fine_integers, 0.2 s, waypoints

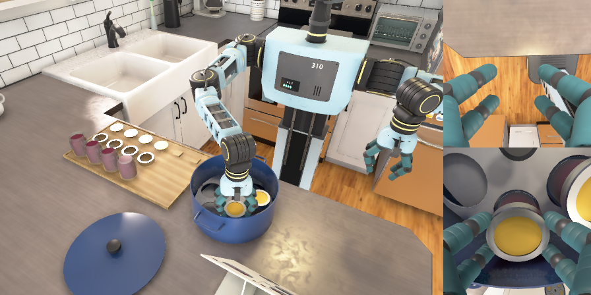R 563 -29 106, 1 1 -100, -49 87 0, 47, tips 19 -31 130, 19 32 131, -19 33 131, -19 -31 131. L 330 299 220, 0 0 -100, -5 -100 0, 38, tips 18 27 131, 19 -27 131, -19 -27 131, -19 27 131. Base. Camera 1035 180 754, -68 -36 -64, -48 88 1
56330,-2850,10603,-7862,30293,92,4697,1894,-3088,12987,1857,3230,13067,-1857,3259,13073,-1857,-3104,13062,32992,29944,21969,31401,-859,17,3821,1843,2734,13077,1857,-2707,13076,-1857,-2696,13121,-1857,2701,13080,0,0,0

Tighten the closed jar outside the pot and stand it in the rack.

56272,-2799,10543,-7862,30290,90,4757,1916,-3307,12988,1857,3464,13064,-1857,3488,13071,-1857,-3329,13067,32968,29939,21972,31410,-859,24,3783,1843,2717,13074,1857,-2763,13072,-1857,-2724,13127,-1857,2733,13066,-11,-13,-1
